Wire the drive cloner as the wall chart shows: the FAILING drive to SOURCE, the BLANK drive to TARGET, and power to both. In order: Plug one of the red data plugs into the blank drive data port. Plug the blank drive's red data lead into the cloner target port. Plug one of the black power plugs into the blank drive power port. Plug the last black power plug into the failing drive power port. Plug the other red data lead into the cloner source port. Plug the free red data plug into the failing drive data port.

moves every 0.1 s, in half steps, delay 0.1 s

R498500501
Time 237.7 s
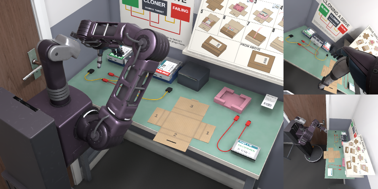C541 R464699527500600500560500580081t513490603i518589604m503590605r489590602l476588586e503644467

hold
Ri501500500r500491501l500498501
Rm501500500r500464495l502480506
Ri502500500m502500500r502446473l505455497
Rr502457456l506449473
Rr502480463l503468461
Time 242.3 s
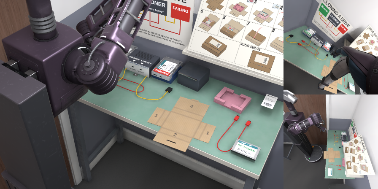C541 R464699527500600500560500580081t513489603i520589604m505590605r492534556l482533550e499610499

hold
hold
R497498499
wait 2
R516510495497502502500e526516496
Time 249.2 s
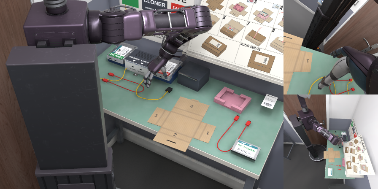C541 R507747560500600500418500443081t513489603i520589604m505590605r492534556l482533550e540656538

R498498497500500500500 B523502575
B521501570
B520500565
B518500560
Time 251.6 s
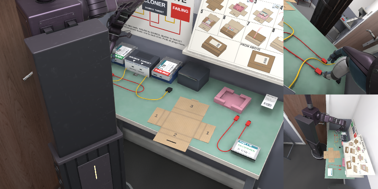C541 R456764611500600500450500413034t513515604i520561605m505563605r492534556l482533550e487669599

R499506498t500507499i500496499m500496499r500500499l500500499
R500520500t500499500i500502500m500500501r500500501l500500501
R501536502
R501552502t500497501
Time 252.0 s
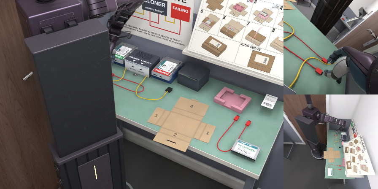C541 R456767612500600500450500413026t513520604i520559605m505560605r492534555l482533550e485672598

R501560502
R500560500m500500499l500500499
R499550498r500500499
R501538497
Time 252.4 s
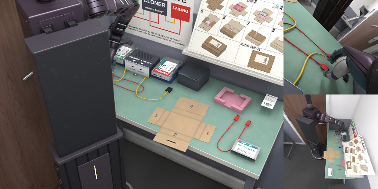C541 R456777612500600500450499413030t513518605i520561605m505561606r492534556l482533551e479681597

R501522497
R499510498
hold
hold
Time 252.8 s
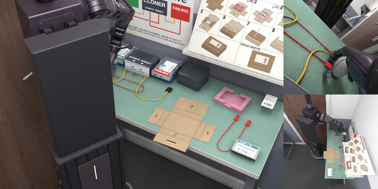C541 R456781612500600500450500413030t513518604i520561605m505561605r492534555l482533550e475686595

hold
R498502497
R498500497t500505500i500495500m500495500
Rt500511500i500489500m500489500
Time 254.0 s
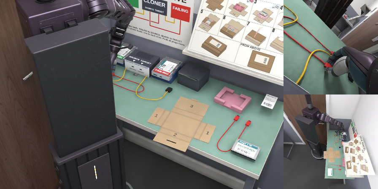C541 R456781612500600500450500413011t513528604i519551605m505551605r492534552l482533547e476685596

Rm500490495r500500498l500500498
hold
Rr500500498l500501498
hold
R499490498
R497476499r500501499l500501499
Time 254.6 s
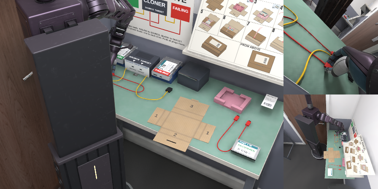C541 R456781612500600500450500413011t513528604i519551605m505550604r492534549l482534544e476685596

R497466502500512500500
R496466505500534500500
R494472506500556500500
R493478509500572500500r500501499
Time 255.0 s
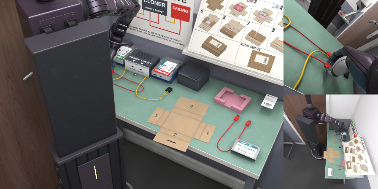C541 R456776613500600500438500421011t513528604i519551605m505550604r492534548l482535543e481680597

R494484510500582500500
R493488511500586500500
R493492511500588500500
R494494513501588502500
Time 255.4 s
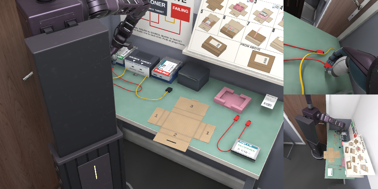C541 R455773616501600500404501472011t513528604i519551605m505550604r492535547l482535543e494674592

R495496515501588502500
R495498515500586500500
R495500515500580500500
R497502515502570499500
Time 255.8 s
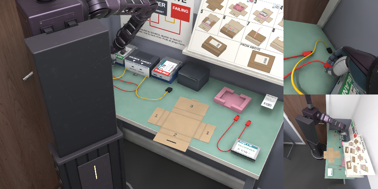C541 R454772619500600499404500529011t513527604i519551605m505550604r492535547l482535543e501673588

R501504518502552499500
R505504520502530499500
R504504519
R502502511500504500500
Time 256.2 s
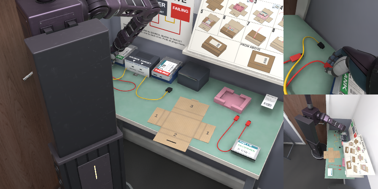C541 R455773623501600500414500552011t513527604i519551605m505550604r492535547l482535543e502675586

hold
hold
hold
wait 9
R504500507501496502500
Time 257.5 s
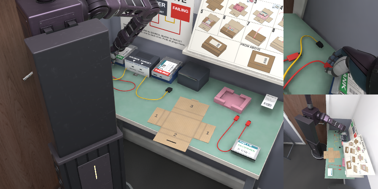C541 R455773623500600500415500552011t513527604i519551605m505550604r492535547l482535543e502675586

R511500515501492502500
R513500518
R509498516
R506498510t501519493r499501499
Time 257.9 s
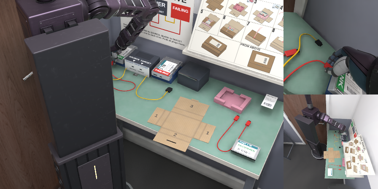C541 R457774626499600500413499549011t513527604i519551605m505550604r492535547l482535543e501675586

R505498509500498500500
R506500506502494499500
R506500506501492497500
R507498508499492498500
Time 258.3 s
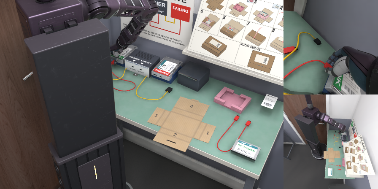C541 R458774627500600500411500546011t512527604i519551605m505550604r491536547l481535543e500675587

R507498512500492500500
R510500513
R511500515502496499500
R512500516
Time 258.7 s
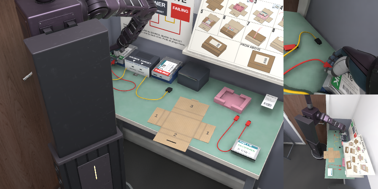C541 R459773629499600500409499542011t515527605i519551605m505550604r491536547l481535543e499676588

R509500516
R508500514502506499500t498520492
R507498512502510499500
R503498505502510499500
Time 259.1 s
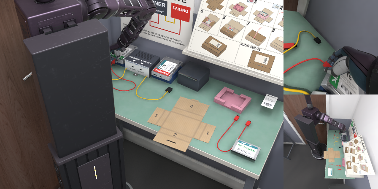C541 R459773630499600500410499543010t516528604i519551605m505550604r491536547l481535543e498676588

R500500500501510497500t496520492
R497500495501508497500
R494498494502508499500
R496498493
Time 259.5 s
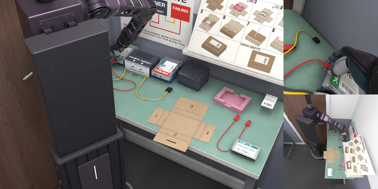C541 R459773629500600500412500548010t514527604i519551605m505550604r491536547l481535543e500675587

R497498495500502500500
hold
hold
Rt499516495i499491497m500492497
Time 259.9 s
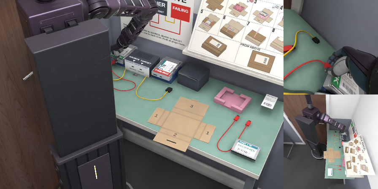C541 R459773629500600500413500549010t513527604i519551605m505550604r491536547l481535543e500675587

R497500499t500505498i500497499m500497499
Rt500499500i500501500m500501500
Rt500497500i500504500m500503500
Rt500496500i500506500m500505500
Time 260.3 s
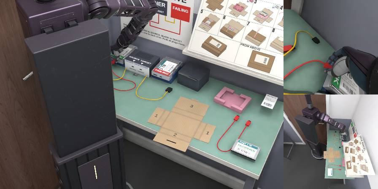C541 R459774629500600500413500549015t513525605i519552605m505552604r491536547l481535543e500675587

Rt500495499i500506500m500506500r500499503l501498502
Rt500497500i501503501m500504501l500499502
R499488498r500498506l500499504
R498468497r500499503
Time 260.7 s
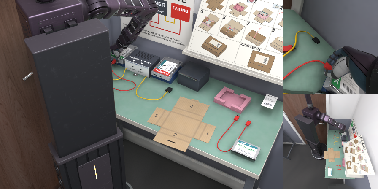C541 R458773629500600500413500549024t512521604i520557606m505557605r491535550l481534545e500675587

R495444491500494500500l501498503
R489428481500486500500r500500502l501499503
R484430465500466500500t500497500i500503500m500503500
R481448451500440500500
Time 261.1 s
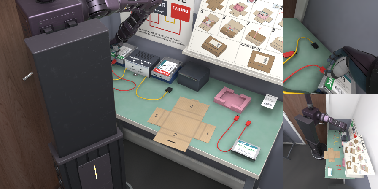C541 R457761626500600501408500540025t512520605i520558606m505558605r491534553l482533549e504664589

R479474445500420500500t500498500r500500502l500500501
R477492441499410498500e478492522
R478502439497408499500e470500524
R477508437497410499500e466506525
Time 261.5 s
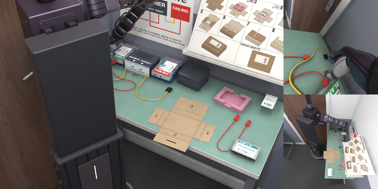C541 R453758616500600501400500493029t512518605i520560606m505560605r491534555l482533550e503661591

R478514434497418499500e465512523
R479518436500432500500e465512523
R482520446500452500500e472514516
R485524458500474500500
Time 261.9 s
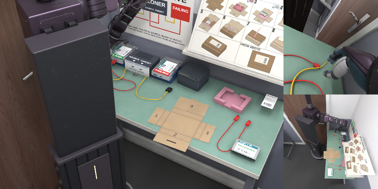C541 R449761603500600501419500442029t512518605i520560606m505560605r491534555l482533550e495663596

R490520471
hold
R497502495
hold
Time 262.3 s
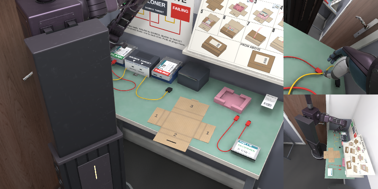C541 R448764599500600501421500439029t512518605i520560606m505560605r491534555l482533550e494664596

hold
R503508489
R507518477
R513536467
R513548467
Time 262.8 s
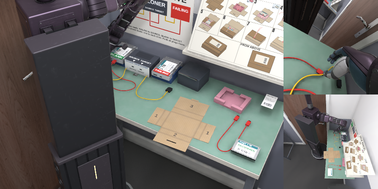C541 R449766597500600500421500439029t512518605i520560606m505560605r491534555l482533550e494667595

R510558473499502498500
R505560485
R500550493
R499536498
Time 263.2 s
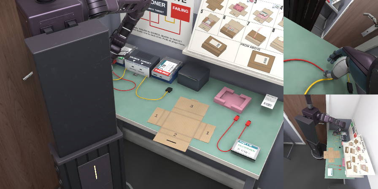C541 R451778592500600500421500439029t512518605i520560606m505560605r491534555l482533550e491676594

R495516507
R493506516
R488500523
R486500527
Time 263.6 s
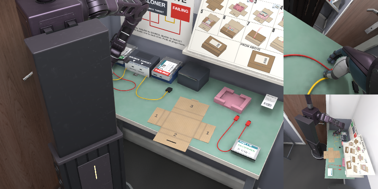C541 R451781594500600500421500439029t512518605i520560606m505560605r491534555l482533550e489678593

R487500526
R489500520
R494500513
Ri500501499
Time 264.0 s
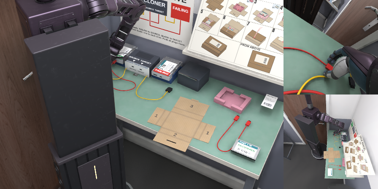C541 R448781599500600500421500439029t513518605i520560606m505560605r491534555l482533550e486679595

hold
Rt500507500i500493500m500494500
Rt500505499i500497500m500498499
Rt501513497i499495499m500494498r500500498l501500499
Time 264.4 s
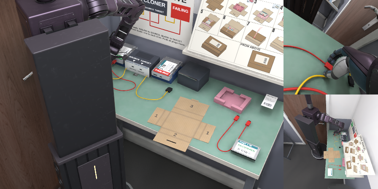C541 R448781600500600500421500439025t513520605i520558605m505558605r491534555l482533550e486679595

Rt502521493i499491497m500490496l501500498
Rt502520493i499490498m500490497r500500497
Ri499492498l501500498
Rt501515494m499492497r500500498l501500498
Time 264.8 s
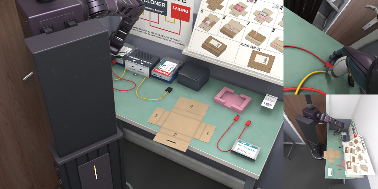C541 R448781600500600500421500439011t514530602i520554604m506554604r491534553l482533548e486679595

Rt501516494i499491497m499491497r500500498
Rr500500498l500500498
Rr500500498l500500498
hold
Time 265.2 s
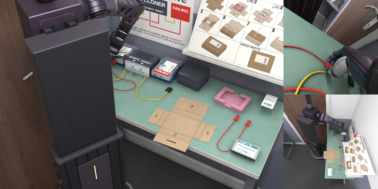C541 R448781600500600500421500439011t513530603i520554605m505553604r492534550l482533546e486679595

Rt502517494r500501498l500501498
hold
hold
R505484493t502519492i498490497m500490496r500501499l500501499
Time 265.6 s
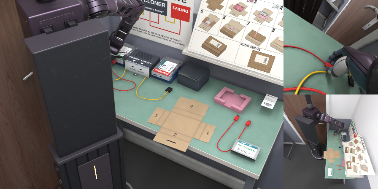C541 R448781600500600500421500439011t514530603i520554605m505553604r492534548l482534544e486679595

R514468487t502521491i498489497m500489496r500501499
R530452485500502500500
R548444483500508500500r500501499
R567448488500526500500
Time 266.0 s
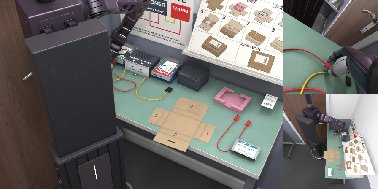C541 R454773597500600500419501441010t514530603i519554605m506553605r492536547l482534543e494671594

R579458493500546500500
R579474500500562500500
R574484503498572501500
R567492507498578501500
